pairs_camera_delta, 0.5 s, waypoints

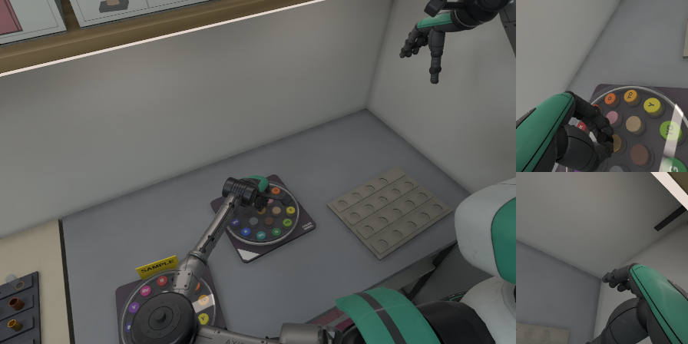R 366 -243 752, 3 68 73, -24 -71 67, 96, tips 15 -12 123, 21 106 124, 4 106 125, -13 107 122, -28 104 102. L 9 94 957, 5 64 76, -24 75 -62, 7, tips 15 -35 123, 24 -55 125, 6 -59 125, -10 -42 56, -22 -42 51. Base. Camera 821, -3 -68 -73

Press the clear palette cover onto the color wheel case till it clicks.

R: position x=+0 y=+0 z=+0 | L: position x=+1 y=+7 z=+7 rotation rx=+0.1 ry=+0.0 rz=+0.0 grip=-7 thumb thumb_x=+2 thumb_y=-22 thumb_z=-9 index index_x=-3 index_y=+11 index_z=-5 middle middle_x=+0 middle_y=+12 middle_z=-6 ring ring_x=+0 ring_y=+0 ring_z=+0 little little_x=+0 little_y=+0 little_z=+0
